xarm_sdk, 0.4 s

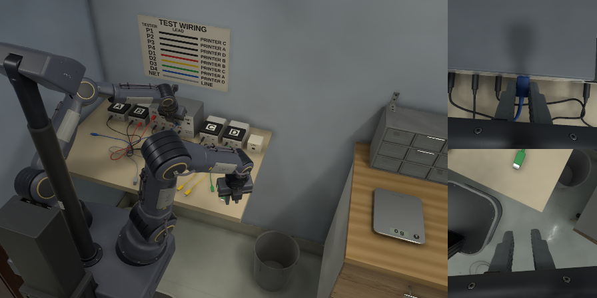R 274 -385 135, 18 10 -98, 49 -87 0, 22. L 663 -14 94, 43 0 -90, -1 -100 0, 15. Base. Camera -548 -595 1116, 72 21 -66, 31 -95 3
right.set_servo_cartesian([274.5, -385.1, 134.9, -179.8, -11.9, 29.6])
right.set_gripper_position(166)
left.set_servo_cartesian([663.3, -13.7, 94.4, -179.9, -25.3, -0.3])
left.set_gripper_position(114)
base.move(0.0, 0.0, 0.0)

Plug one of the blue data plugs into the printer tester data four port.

right.set_servo_cartesian([274.6, -385.1, 134.8, -179.8, -11.9, 29.6])
left.set_servo_cartesian([663.4, -12.6, 96.4, -179.8, -25.2, 0.1])
left.set_gripper_position(227)
